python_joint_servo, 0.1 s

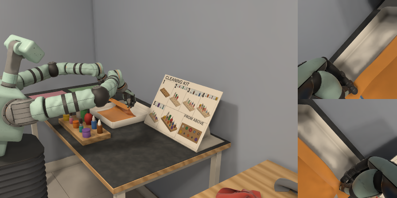R joints 109 48 -75 78 96 -87 81, 695 -107 895, -8 0 -100, 100 1 -8, 0, tips 14 41 103, 18 53 105, 4 52 104. L joints 109 47 -75 77 96 -89 85, 692 94 894, -8 0 -100, -100 -1 8, 0, tips 10 -43 100, 17 -32 101, 3 -49 103. Torso joints 110. Base. Camera -99 -1463 1461, 54 78 -32, 82 -57 0
right.servo_j([1.904, 0.846, -1.316, 1.354, 1.680, -1.510, 1.420])
right.gripper.move(0.000)
right.move_thumb(0.014, 0.041, 0.103)
right.move_index(0.018, 0.053, 0.105)
right.move_middle(0.004, 0.052, 0.104)
left.servo_j([1.903, 0.813, -1.302, 1.352, 1.670, -1.549, 1.480])
left.gripper.move(0.000)
left.move_thumb(0.010, -0.043, 0.100)
left.move_index(0.017, -0.032, 0.101)
left.move_middle(0.003, -0.049, 0.103)
torso.move(0.110)
base.move(0.000, 0.000, 0.000)

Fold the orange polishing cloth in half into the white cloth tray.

right.servo_j([1.899, 0.862, -1.323, 1.395, 1.742, -1.551, 1.448])
right.move_thumb(0.016, 0.061, 0.091)
right.move_index(0.017, 0.038, 0.099)
right.move_middle(0.004, 0.045, 0.101)
left.servo_j([1.897, 0.827, -1.309, 1.392, 1.732, -1.588, 1.510])
left.move_thumb(0.015, -0.056, 0.093)
left.move_index(0.014, -0.022, 0.095)
left.move_middle(0.003, -0.047, 0.102)
